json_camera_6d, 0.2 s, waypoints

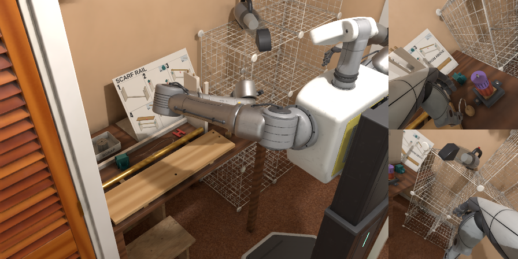R 645 -278 1710, 1 78 63, -63 -48 61, 104, tips 9 -10 133, 25 112 135, 7 113 135, -11 113 131. L 151 -52 1652, 1 77 63, 57 52 -64, 52, tips 13 -17 134, 25 -84 136, 7 -85 135, -12 -85 132. Base. Camera 1107, -1 -78 -63
{"right": {"position": [0.645, -0.278, 1.710], "rotation": [-0.774, 0.403, -0.488, -0.633, -0.480, 0.607], "gripper": 0.104, "thumb": [0.009, -0.010, 0.133], "index": [0.025, 0.112, 0.135], "middle": [0.007, 0.113, 0.135], "ring": [-0.011, 0.113, 0.131]}, "left": {"position": [0.151, -0.052, 1.652], "rotation": [0.825, -0.364, 0.433, 0.566, 0.517, -0.642], "gripper": 0.052, "thumb": [0.013, -0.017, 0.134], "index": [0.025, -0.084, 0.136], "middle": [0.007, -0.085, 0.135], "ring": [-0.012, -0.085, 0.132]}, "base": [0.000, 0.000, 0.000]}

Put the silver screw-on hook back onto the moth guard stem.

{"right": {"position": [0.645, -0.278, 1.710], "rotation": [-0.774, 0.404, -0.487, -0.633, -0.481, 0.607], "gripper": 0.104, "thumb": [0.009, -0.010, 0.133], "index": [0.025, 0.112, 0.135], "middle": [0.007, 0.113, 0.135], "ring": [-0.011, 0.113, 0.131]}, "left": {"position": [0.152, -0.013, 1.683], "rotation": [0.827, -0.360, 0.433, 0.563, 0.518, -0.644], "gripper": 0.044, "thumb": [0.013, -0.023, 0.134], "index": [0.025, -0.082, 0.136], "middle": [0.007, -0.082, 0.135], "ring": [-0.012, -0.082, 0.132]}, "base": [0.000, -0.001, 0.000]}
